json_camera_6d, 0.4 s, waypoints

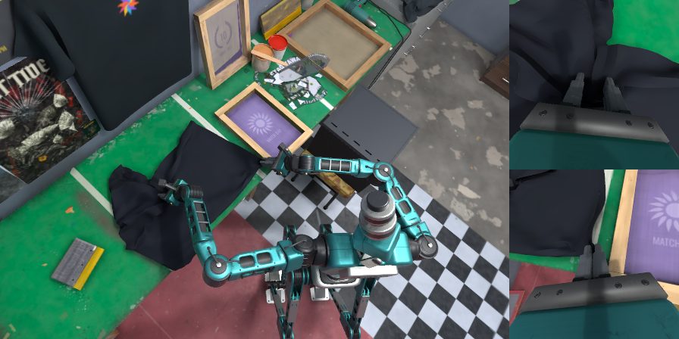R 43 -32 1403, -77 -4 64, 40 -82 42, 6. L -366 90 1333, -67 1 74, 45 -79 42, 38. Camera 1319, 14 -40 -91
{"right": {"position": [0.043, -0.032, 1.403], "rotation": [-0.508, -0.573, -0.643, 0.396, -0.818, 0.417], "gripper": 0.006}, "left": {"position": [-0.366, 0.090, 1.333], "rotation": [-0.592, -0.610, -0.526, 0.447, -0.792, 0.416], "gripper": 0.038}}

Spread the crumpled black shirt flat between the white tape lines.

{"right": {"position": [0.043, -0.032, 1.403], "rotation": [-0.508, -0.573, -0.643, 0.395, -0.819, 0.416], "gripper": 0.005}, "left": {"position": [-0.355, 0.076, 1.294], "rotation": [-0.592, -0.611, -0.525, 0.447, -0.791, 0.417], "gripper": 0.038}}
